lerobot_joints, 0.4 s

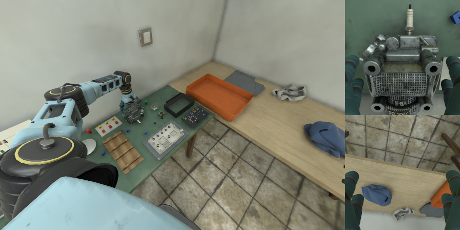R joints -13 92 31 128 91 -88 -51, 419 -340 1138, 34 0 -94, 0 100 0, 112, tips 19 -66 131, 19 66 131, -19 66 131, -19 -66 131. L joints 58 64 -72 53 85 -73 -27, 476 563 871, 0 1 -100, -97 25 0, 112, tips 19 66 131, 19 -66 131, -19 -66 131, -19 66 131. Torso joints 763. Base. Head 31 49. Camera 120 41 1460, 56 34 -75, 52 -85 0
{"right_j1.pos": -12.9, "right_j2.pos": 91.9, "right_j3.pos": 31.5, "right_j4.pos": 127.9, "right_j5.pos": 90.6, "right_j6.pos": -87.9, "right_j7.pos": -51.0, "right_grip.pos": 100, "right_thumb_x.pos": 18.6, "right_thumb_y.pos": -66.0, "right_thumb_z.pos": 131.1, "right_index_x.pos": 18.6, "right_index_y.pos": 66.0, "right_index_z.pos": 131.1, "right_middle_x.pos": -18.6, "right_middle_y.pos": 66.0, "right_middle_z.pos": 131.1, "right_ring_x.pos": -18.6, "right_ring_y.pos": -66.0, "right_ring_z.pos": 131.1, "left_j1.pos": 58.0, "left_j2.pos": 64.3, "left_j3.pos": -71.9, "left_j4.pos": 53.5, "left_j5.pos": 85.4, "left_j6.pos": -72.8, "left_j7.pos": -26.9, "left_grip.pos": 100, "left_thumb_x.pos": 18.5, "left_thumb_y.pos": 66.1, "left_thumb_z.pos": 131.4, "left_index_x.pos": 18.6, "left_index_y.pos": -66.2, "left_index_z.pos": 130.9, "left_middle_x.pos": -18.6, "left_middle_y.pos": -65.7, "left_middle_z.pos": 131.1, "left_ring_x.pos": -18.6, "left_ring_y.pos": 65.9, "left_ring_z.pos": 130.7, "t1.pos": 762.6, "forward.pos": 0.0, "left.pos": 0.0, "turn_left.pos": 0.0, "pan.pos": 31.4, "tilt.pos": 48.7}

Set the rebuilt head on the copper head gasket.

{"right_j1.pos": -12.9, "right_j2.pos": 91.9, "right_j3.pos": 31.5, "right_j4.pos": 127.9, "right_j5.pos": 90.6, "right_j6.pos": -87.9, "right_j7.pos": -51.0, "right_grip.pos": 100, "right_thumb_x.pos": 18.6, "right_thumb_y.pos": -65.8, "right_thumb_z.pos": 131.2, "right_index_x.pos": 18.6, "right_index_y.pos": 65.7, "right_index_z.pos": 131.2, "right_middle_x.pos": -18.6, "right_middle_y.pos": 65.7, "right_middle_z.pos": 131.2, "right_ring_x.pos": -18.6, "right_ring_y.pos": -65.7, "right_ring_z.pos": 131.2, "left_j1.pos": 57.6, "left_j2.pos": 64.2, "left_j3.pos": -71.9, "left_j4.pos": 53.3, "left_j5.pos": 85.4, "left_j6.pos": -72.4, "left_j7.pos": -27.0, "left_grip.pos": 93, "left_thumb_x.pos": 18.5, "left_thumb_y.pos": 54.1, "left_thumb_z.pos": 131.4, "left_index_x.pos": 18.6, "left_index_y.pos": -54.2, "left_index_z.pos": 130.9, "left_middle_x.pos": -18.6, "left_middle_y.pos": -53.7, "left_middle_z.pos": 131.1, "left_ring_x.pos": -18.6, "left_ring_y.pos": 52.9, "left_ring_z.pos": 130.7, "t1.pos": 762.6, "forward.pos": 0.2, "left.pos": -0.1, "turn_left.pos": 0.0, "pan.pos": 31.4, "tilt.pos": 48.7}
